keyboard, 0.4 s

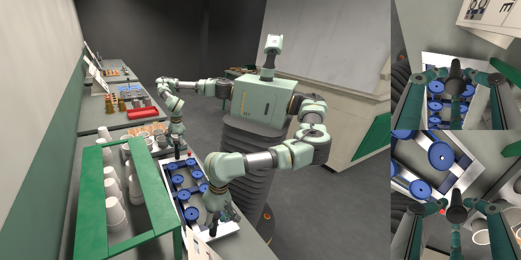R -90 573 837, 0 100 0, -51 0 86, 35, tips 0 -26 147, 22 13 147, -23 13 146. L 80 576 393, 0 100 0, -50 0 -87, 36, tips 0 26 146, 23 -13 147, -22 -13 147. Base. Camera 708, 1 49 87, 100 -2 0

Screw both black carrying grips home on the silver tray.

R> r1 q46 x7 thumb 0 6 0 index -4 -2 0 middle 6 -4 1 L> q42 x7 thumb 0 -8 0 index -5 3 0 middle 4 3 0
